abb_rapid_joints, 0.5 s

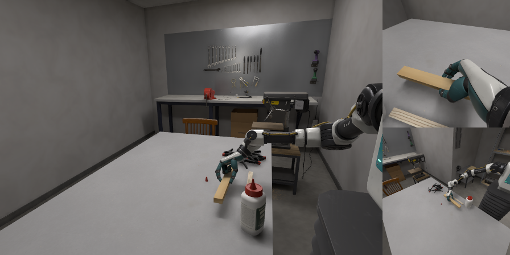R joints -4 59 89 94 -49 -2, 433 -432 72, 1 56 -83, 100 -3 0, 29, tips 15 24 124, 24 68 125, 6 68 125, -10 42 56, -22 42 51. Torso joints 442. Camera 277 424 573, 33 -90 -28, -94 -34 -3
MoveAbsJ [-3.9,59.1,89.2,94.2,-49.0,-2.3], vmax, fine, tool0;
g_MoveTo 29.0;
Set_thumb [15.0,24.4,124.1];
Set_index [23.8,68.3,124.9];
Set_middle [6.1,68.4,125.0];
Set_ring [-10.4,42.1,56.1];
Set_little [-22.1,41.9,51.0];
Set_torso [441.7];

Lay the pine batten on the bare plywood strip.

MoveAbsJ [-25.9,77.9,84.1,137.1,-38.4,-33.7], vmax, fine, tool0;
g_MoveTo 14.1;
Set_thumb [17.8,54.4,113.6];
Set_index [21.9,52.6,120.2];
Set_middle [5.4,52.7,119.1];
Set_ring [-10.2,41.9,56.3];
Set_little [-21.7,41.9,50.8];
